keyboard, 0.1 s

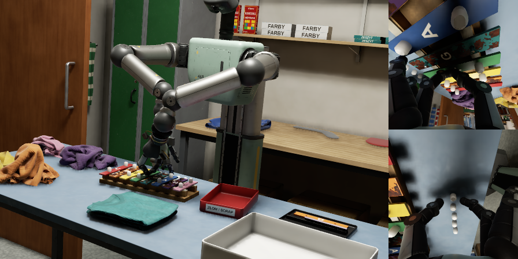R -96 545 1946, 2 100 3, 48 -4 88, 32, tips 0 -29 146, 23 99 132, 0 21 147, -23 99 132. L -133 520 1779, -23 90 36, -85 0 -53, 0, tips 0 5 142, 23 -90 138, 0 -4 145, -23 -87 141. Base. Camera 1380, 1 19 98, 100 -8 0

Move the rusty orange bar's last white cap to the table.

R> a4 r16 s3 q1 x7 thumb 0 1 0 ring 0 1 -1
